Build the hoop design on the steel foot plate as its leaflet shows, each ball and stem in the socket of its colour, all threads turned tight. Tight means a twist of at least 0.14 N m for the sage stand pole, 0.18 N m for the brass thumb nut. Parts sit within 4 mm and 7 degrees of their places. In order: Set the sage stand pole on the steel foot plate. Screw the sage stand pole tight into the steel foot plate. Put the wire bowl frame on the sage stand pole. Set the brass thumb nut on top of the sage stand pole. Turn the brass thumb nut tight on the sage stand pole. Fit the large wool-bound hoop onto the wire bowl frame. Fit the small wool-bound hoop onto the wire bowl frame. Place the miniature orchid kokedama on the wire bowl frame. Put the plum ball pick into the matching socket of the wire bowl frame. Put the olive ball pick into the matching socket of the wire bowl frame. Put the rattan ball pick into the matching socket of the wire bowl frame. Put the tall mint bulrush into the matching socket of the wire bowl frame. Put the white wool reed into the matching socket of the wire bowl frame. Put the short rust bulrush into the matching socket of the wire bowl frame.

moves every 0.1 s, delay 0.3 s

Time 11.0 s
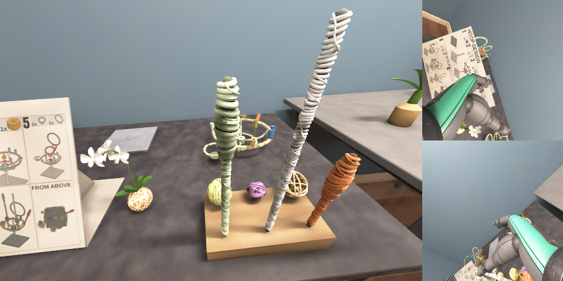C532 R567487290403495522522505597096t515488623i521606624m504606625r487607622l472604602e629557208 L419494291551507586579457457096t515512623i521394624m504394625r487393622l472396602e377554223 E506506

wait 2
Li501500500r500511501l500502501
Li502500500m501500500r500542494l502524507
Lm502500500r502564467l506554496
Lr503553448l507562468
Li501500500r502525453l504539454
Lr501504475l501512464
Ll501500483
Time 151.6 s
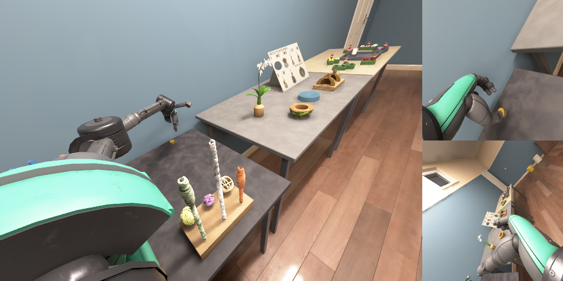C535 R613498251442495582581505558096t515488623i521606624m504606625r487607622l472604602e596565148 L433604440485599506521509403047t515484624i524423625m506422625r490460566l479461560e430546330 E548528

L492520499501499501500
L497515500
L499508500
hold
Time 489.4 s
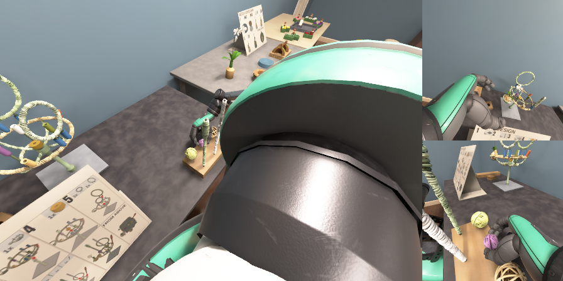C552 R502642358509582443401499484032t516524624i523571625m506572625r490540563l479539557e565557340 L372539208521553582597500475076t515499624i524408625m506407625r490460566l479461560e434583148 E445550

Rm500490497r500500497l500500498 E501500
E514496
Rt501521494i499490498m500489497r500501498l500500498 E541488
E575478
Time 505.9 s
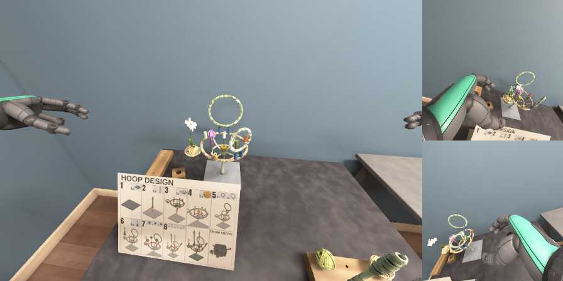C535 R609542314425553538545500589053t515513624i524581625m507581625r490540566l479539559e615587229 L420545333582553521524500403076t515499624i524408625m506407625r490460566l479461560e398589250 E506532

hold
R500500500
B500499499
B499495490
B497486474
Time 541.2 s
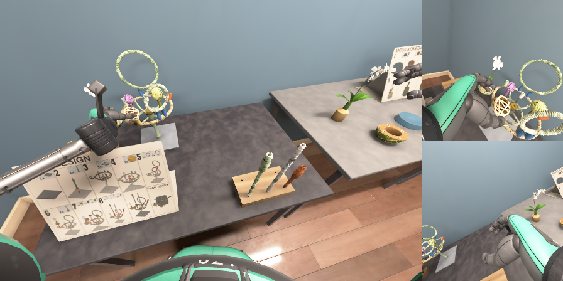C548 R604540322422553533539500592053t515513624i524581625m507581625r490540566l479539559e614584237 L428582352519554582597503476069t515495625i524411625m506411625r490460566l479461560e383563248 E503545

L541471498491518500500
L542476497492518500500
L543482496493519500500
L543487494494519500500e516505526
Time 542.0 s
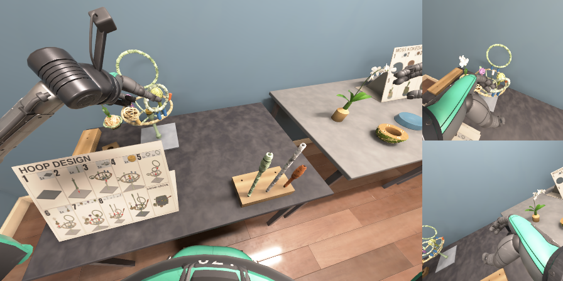C548 R604540322422553533539500592053t515513624i524581625m507581625r490540566l479539559e614584237 L461561346550570551576493435069t515495625i524411625m506411625r490460566l479461560e391565266 E503545

L543508487498519500500e515509512
L543511486499519499500e514510509
L542515485500519499500
L541519483500519500500
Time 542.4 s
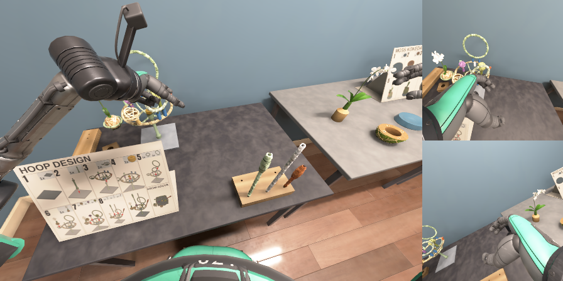C548 R604540322422553533539500592053t515513624i524581625m507581625r490540566l479539559e614584237 L480561341561573531555489417069t515495625i524411625m506411625r490460566l479461560e398568274 E503545

L540523482501519500500
L539529481502519499500
L537533480502519499500
L534537480502518500500
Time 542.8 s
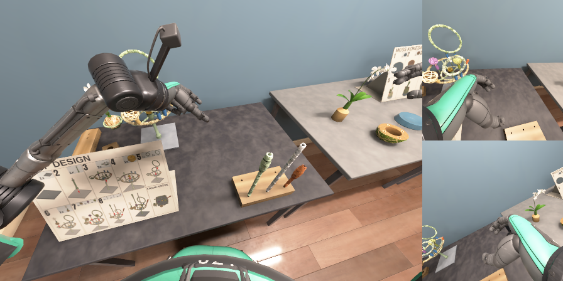C548 R604540321422553533539500592053t515513624i524581625m507581625r490540566l479539559e614584237 L498567334567574512530488405069t515495625i524411625m506411625r490460566l479461560e405572278 E503545

L531540481503516500500
L530541481503515499500e506513490
L528541482503514499500e506512492
L525539483502512499500
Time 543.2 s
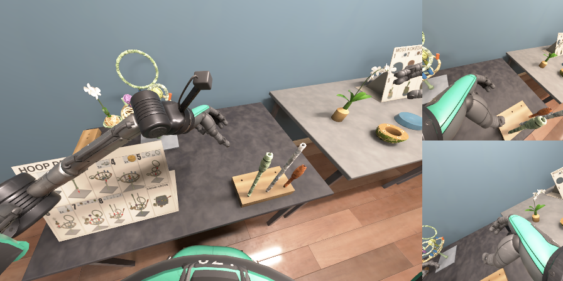C548 R604540321422553533539500592053t515513624i524581625m507581625r490540566l479539559e614584237 L514581325568574494503490401069t515495625i524411625m506411625r490460566l479461560e409579276 E503545

L522536486502510499500
L518530489502507500500
L515525491501505500500
L512520494
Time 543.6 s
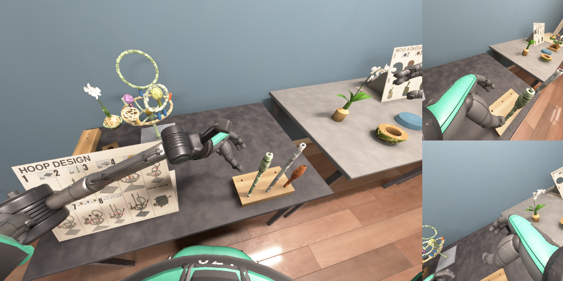C548 R604540322422553533539500592053t515513624i524581625m507581625r490540566l479539559e614584237 L527599317566573483482494402069t515495625i524411625m506411625r490460566l479461560e413585273 E503545

L509516496500501500500
L505511498
hold
hold
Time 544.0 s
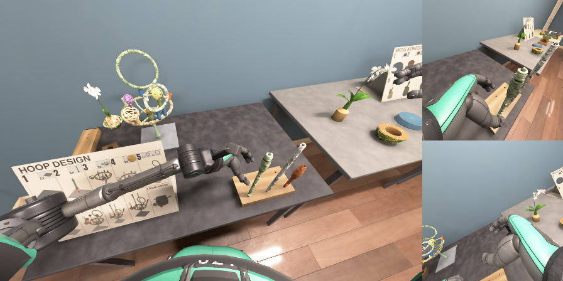C548 R604540321422553533539500592053t515513624i524581625m507581625r490540566l479539559e614584237 L533610313564573479473495404069t515495625i524411625m506411625r490460566l479461560e417589271 E503545

hold
hold
L503505497501500499500t500499500i500502500m500503500
L507511495501500498500t500493500i500508500m500508500
L510514494t500490500i500512500m500512500
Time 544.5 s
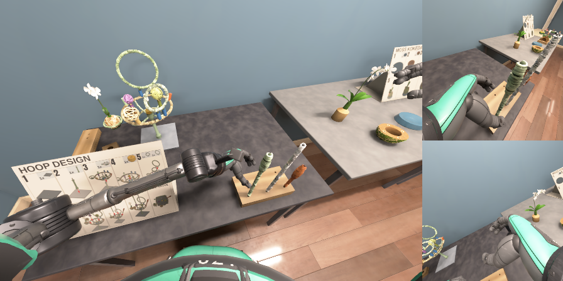C548 R604540321422553533539500592053t515513624i524581625m507581625r490540566l479539559e614584237 L535613312564574478473495404069t515495625i524411625m506411625r490460566l479461560e418590270 E503545

L512513495500500499500t500490500i500512500m500512500
L511511496t500490500i500512500m500512500
L507509497t500491500i500507500m500505500
L504504498t500490500i500506500m500505500
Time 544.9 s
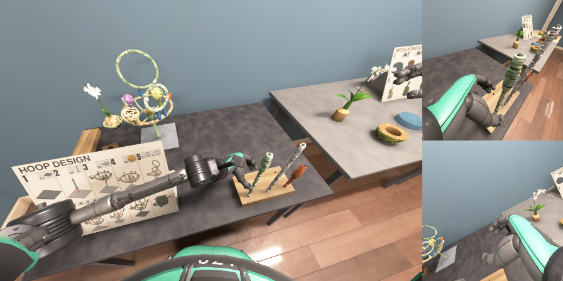C548 R604540321422553533539500592053t515513624i524581625m507581625r490540566l479539559e614584237 L537616311565573479473497404057t515490625i524418626m506418625r490460566l479461560e420592268 E503545

Lt500499499m500503499
Lt500492498i499507499m500508498r500500498l500500498
Lt500499500i500501500m500501500r500500501l501500500
Lt500490498i499504499m500503499r500500499l500500499
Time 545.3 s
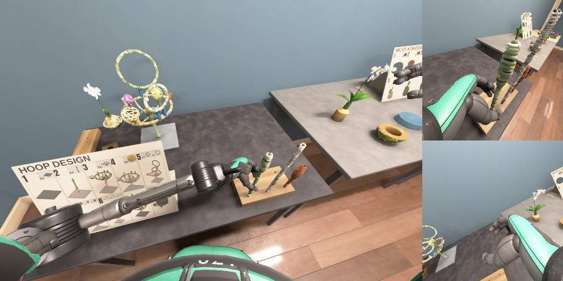C548 R604540321422553533539500592053t515513624i524581625m507581625r490540566l479539559e614584237 L541620309566572479473497404035t515479625i524429626m506428625r490460566l479461560e423594267 E503545

Lt500501501i500498500m500498501r500500501l500500501
Lt500497500i500504500m500504500
Lm500503501
Lt500497500m500504500
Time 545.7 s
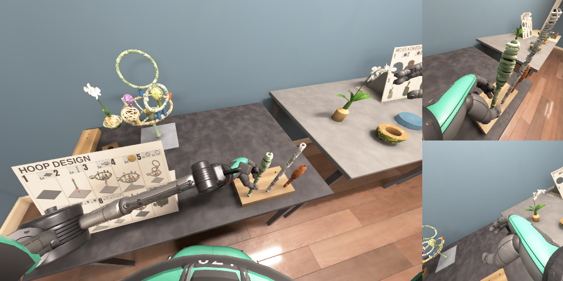C548 R604540321422553533539500592053t515513624i524581625m507581625r490540566l479539559e614584237 L541620309566572479473497404026t515474624i524433625m506433625r490460566l479461559e423594267 E503545

Lt500497500i500504500m500504500
Lt499497500i500504500m500505500
Lt499497500i500504500
Lt500497500i500505500m500504500
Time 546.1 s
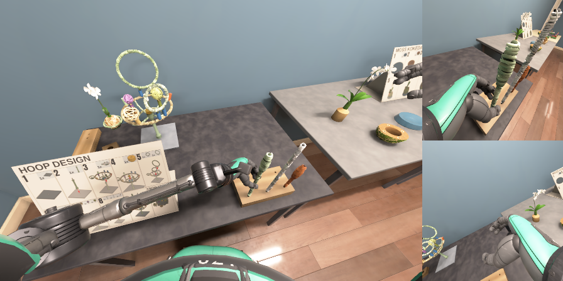C548 R604540321422553533539500592053t515513624i524581625m507581625r490540566l479539559e614584237 L541620309566572479473497404019t516471624i524437625m506436625r490460566l478461559e423594267 E503545

Lt500497500i500505500m500505500
Lt500497500i500505500m500505500
Lt500501500i500505500m500502500
Lt500496499i499502499m500502499
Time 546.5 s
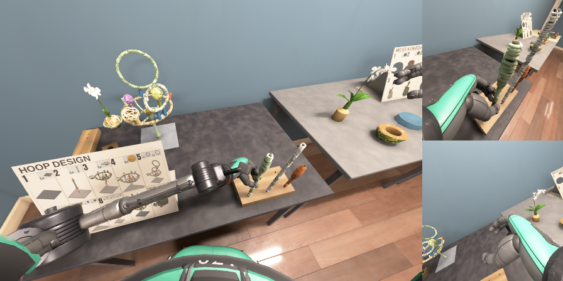C548 R604540321422553533539500592053t515513624i524581625m507581625r490540566l479539559e614584237 L541620309566572479473497404011t515467624i524441625m506441625r490460566l478461559e423594267 E503545

Lt501486496i499505498m499505497r500500498l501500498
Lt503477492i498508496m499509495r500500497
Lt503476491i498510496m499510495l501500497
Lt503477491i497512495m500511495r500500497
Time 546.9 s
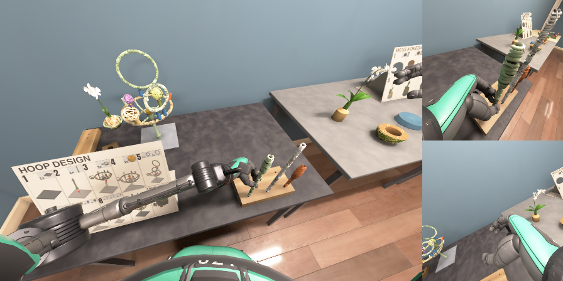C548 R604540321422553533539500592053t515513624i524581625m507581625r490540566l479539559e614584237 L541620309566572479473497404008t515468624i524446626m506444625r490460566l478461559e423594267 E503545

Lr500500497l501500497
hold
Lr500500497l500500498
Ll500500498
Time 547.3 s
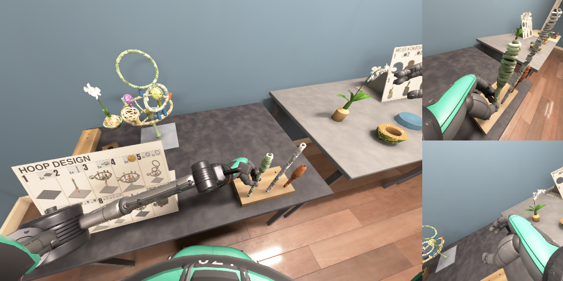C548 R604540321422553533539500592053t515513624i524581625m507581625r490540566l479539559e614584237 L541620309566572479473497404003t515464624i524446625m506445625r490460563l479461557e423594267 E503545

L500495500
L500486500i498510496r500499498l500499498
L500476501e499493510
L499467502
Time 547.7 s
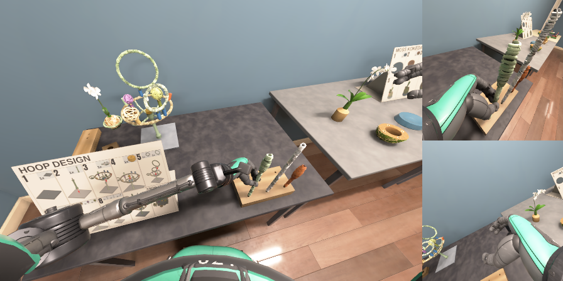C548 R604540321422553533539500592053t515513624i524581625m507581625r490540566l479539559e614584237 L541620309566572479473497404003t515464624i523447625m507445625r490460559l479461554e423594267 E503545

L494460505500499500500r499499499l500499499
L487455508499497500500
L481452511499496500500
L478450513500496500500m498511494r500499499l500499499e490481517
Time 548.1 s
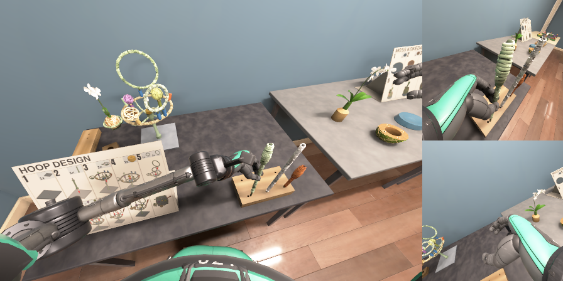C548 R604540322422553533539500592053t515513624i524581625m507581625r490540566l479539559e614584237 L540609310566572479473497404002t515463624i524447625m507445625r490459558l479460552e422592270 E503545

L478450513500496500500
L478450513499496501500
L479450513499496501500r500498499
L479450514500496500500
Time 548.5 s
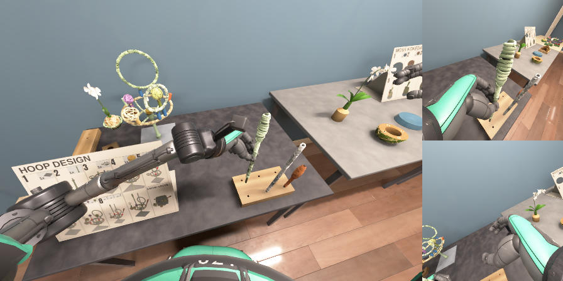C548 R604540322422553533539500592053t515513624i524581625m507581625r490540566l479539559e614584237 L532588315567572483479497402002t515463624i524446625m507445625r490458557l478459551e419586276 E503545

L479450514500496500500
L478449513499496500500e497474518
L478450513499496500500
L478450514500495500500
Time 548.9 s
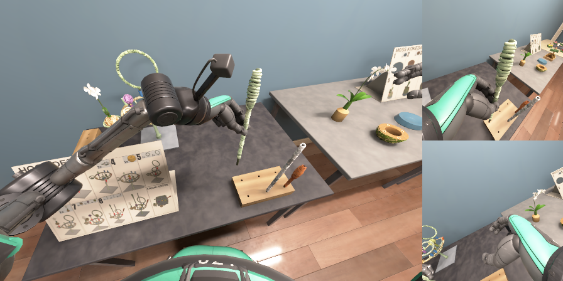C548 R604540321422553533539500592053t515513624i524581625m507581625r490540566l479539559e614584237 L523567321568572487486496401002t515463624i524446625m506446625r490457556l478458551e417578283 E503545

L477452515500495501500
L474454516499495501500
L469459519499494500500
L464465522500492500500
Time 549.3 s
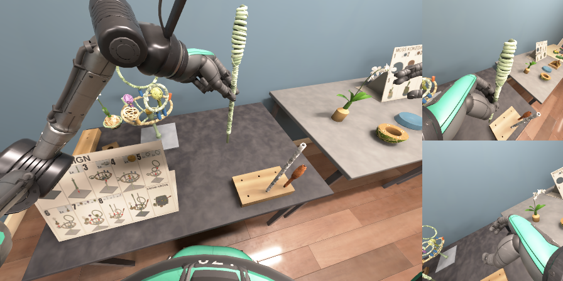C548 R604540321422553533539500592053t515513624i524581625m507581625r490540566l479539559e614584237 L514546327568572492493495400002t515463624i524446625m506446625r490457556l478458551e416567290 E503545

L460472525500491500500
L457478527499491501500
L455485528499491501500
L455492528499490500500
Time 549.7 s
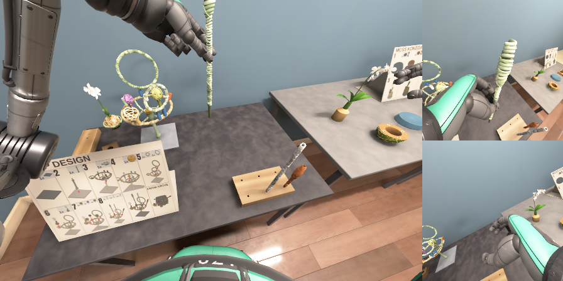C548 R604540321422553533539500592053t515513624i524581625m507581625r490540566l479539559e614584237 L500529336569573498503494400002t515463624i524446625m506446625r490457556l478458551e414557293 E503545

L454497529499490500500
L453499530500490501500
L453500530500490501500
L454500529499489501500
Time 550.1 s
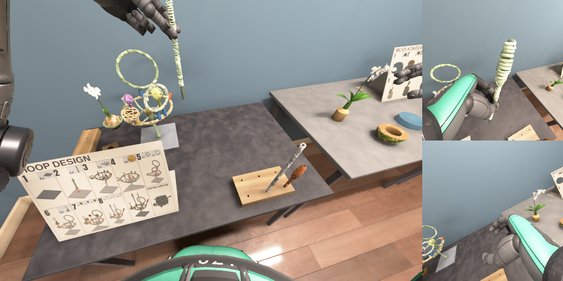C548 R604540321422553533539500592053t515513624i524581625m507581625r490540566l479539559e614584237 L481524348568573506517493402002t515463624i524446625m506446625r490457556l478458551e408553291 E503545

L454500529499489501500
L454500529500489500500
L454501529500490500500t502479492m499510495
L454501529500490501500e494491497
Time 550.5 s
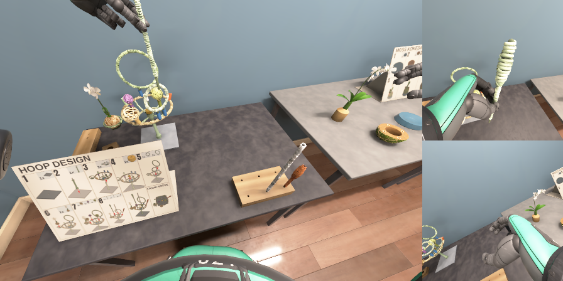C548 R604540321422553533539500592053t515513624i524581625m507581625r490540566l479539559e614584237 L460523361566574515531492405002t515463624i524446625m506446625r490457556l478458551e403552287 E503545

L454503529500490501500
L454507529499489501500
L455511529499489501500
L457515529500490501500
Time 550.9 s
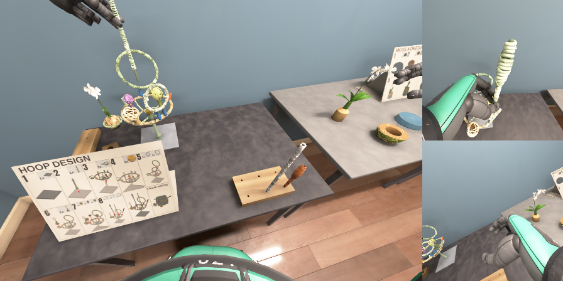C548 R604540321422553533539500592053t515513624i524581625m507581625r490540566l479539559e614584237 L440524374563574524545491411002t515463624i524446625m505446625r490457556l478458551e400549285 E503545

L458519528500490501500
L459524527500490500500
L462527525500491500500
L465530523500491501500
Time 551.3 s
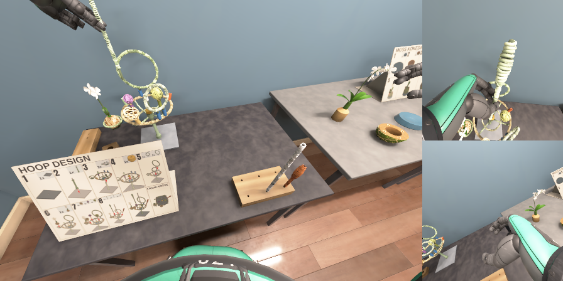C548 R604540321422553533539500592053t515513624i524581625m507581625r490540566l479539559e614584237 L421529386558575531557490418002t515463624i524446625m505446625r490457556l478458551e400546286 E503545

L470530521500492501500
L475530518500494501500
L482529513500495501500
L489527509500496500500
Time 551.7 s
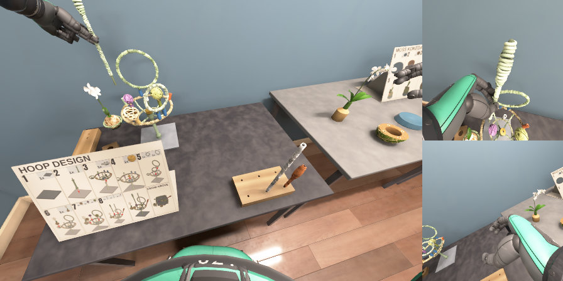C548 R604540321422553533539500592053t515513624i524581625m507581625r490540566l479539559e614584237 L404541397553576538567490426002t515463624i524446625m505446625r490457556l478458551e401547287 E503545

L494523506
L498518502t501480491i497511495
L501511500
L501504500501499501500
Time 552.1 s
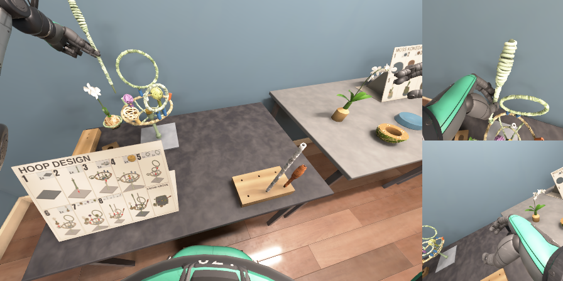C548 R604540321422553533539500592053t515513624i524581625m507581625r490540566l479539559e614584237 L397553402551576541571489431002t515463624i524446625m505446625r490457556l478458551e403549288 E503545

L500500500
L500500500500500500500
hold
hold
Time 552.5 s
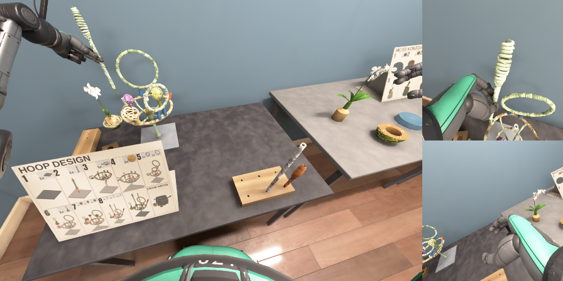C548 R604540321422553533539500592053t515513624i524581625m507581625r490540566l479539559e614584237 L396557402550576542572491431002t514463623i523447625m505446625r490457556l478458551e403551287 E503545

L500501499502500499500
L499503498503499498500e493504492
L499504498504499497500
L499504498505499497500
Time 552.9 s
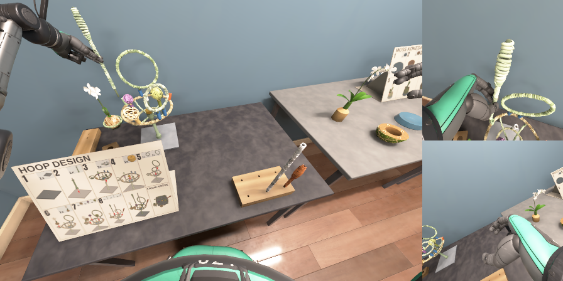C548 R604540321422553533539500592053t515513624i524581625m507581625r490540566l479539559e614584237 L397557402550576542572490431002t514463623i523447625m505446625r490457556l478458551e403551287 E503545

L499505498505500497500
L499503499504500498500
hold
L500500500
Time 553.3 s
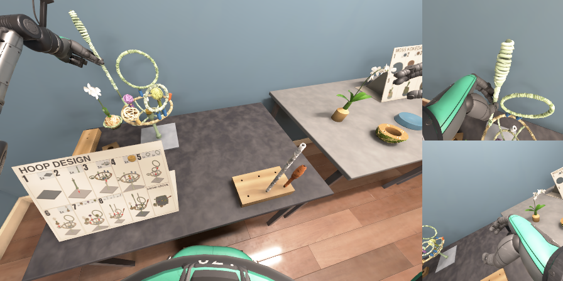C548 R604540322422553533539500592053t515513624i524581625m507581625r490540566l479539559e614584237 L396559402552571547572492431002t514463623i523447625m505446625r490457556l478458551e400554284 E503545

L500500499
hold
hold
L500502500
L500504500
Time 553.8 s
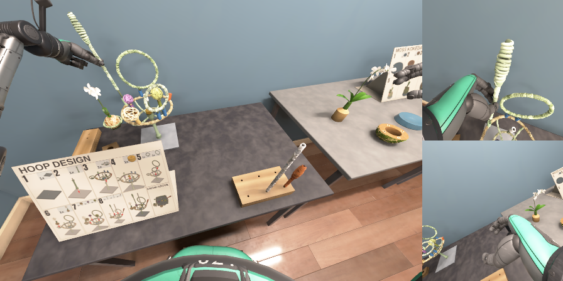C548 R604540322422553533539500592053t515513624i524581625m507581625r490540566l479539559e614584237 L396560402553569549572493431002t514463623i523447625m505446625r490457556l478458551e399556282 E503545

L500506499
L501505499
L501505500
L501505500
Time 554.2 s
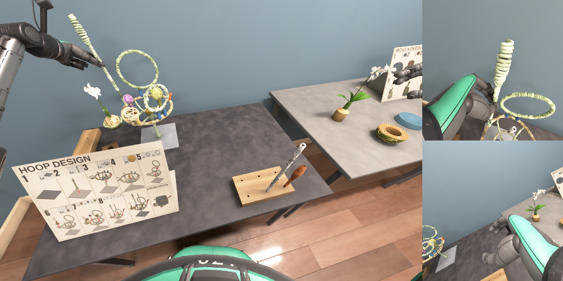C548 R604540322422553533539500592053t515513624i524581625m507581625r490540566l479539559e614584237 L396561402553569549572493431002t514463623i523447625m505446625r490457556l478458551e399556282 E503545

L500506499
L500505499
L500505500
L501505500
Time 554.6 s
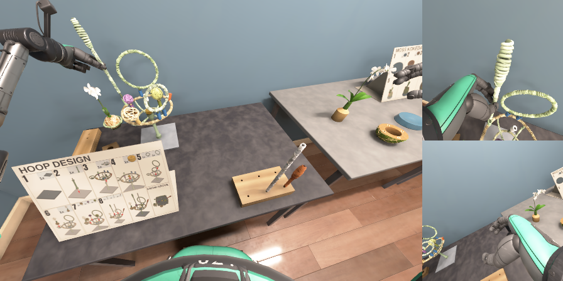C548 R604540322422553533539500592053t515513624i524581625m507581625r490540566l479539559e614584237 L397564402553569549572493431002t514463623i523447625m505446625r490457556l478458551e399558281 E503545

L501505500
L501505499
L501505499
L500505500
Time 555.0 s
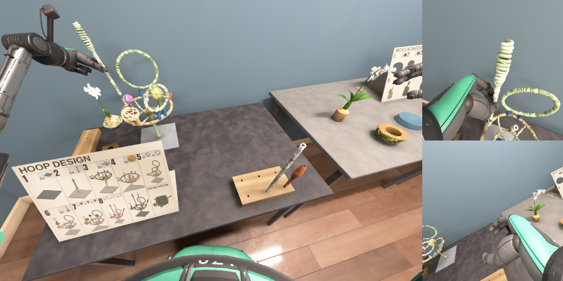C548 R604540322422553533539500592053t515513624i524581625m507581625r490540566l479539559e614584237 L397566402553569549572493431002t514463623i523447625m505446625r490457556l478458551e399559281 E503545

L500503500
hold
L500500500
hold
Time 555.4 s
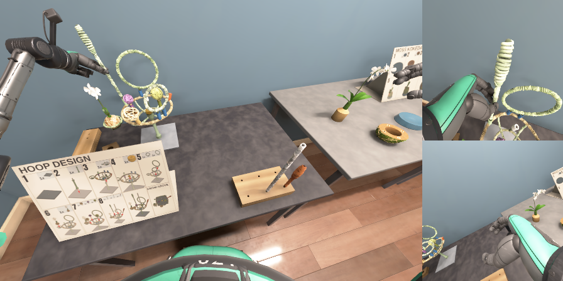C548 R604540322422553533539500592053t515513624i524581625m507581625r490540566l479539559e614584237 L397568402553569549572493431002t514463623i523447625m505446625r490457556l478458551e399560280 E503545

hold
hold
hold
hold
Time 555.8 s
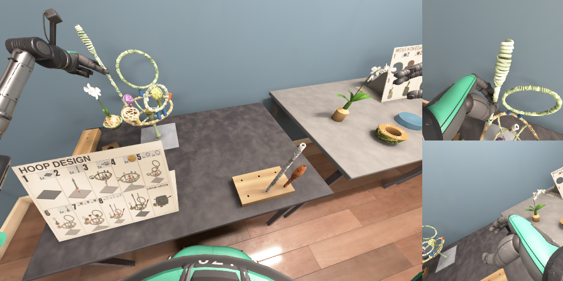C548 R604540322422553533539500592053t515513624i524581625m507581625r490540566l479539559e614584237 L397568401553569549572493431002t514463623i523447625m505446625r490457556l478458551e399560280 E503545

L501500500t501487496i499507497m500507497
Lt500497499i500502499m500502499
L500500500t500501500i500499500m500499500
Lt500501500i500498500m500498500
Lt500501500i499498500m500498500
Lt500502500i499498500m500498500
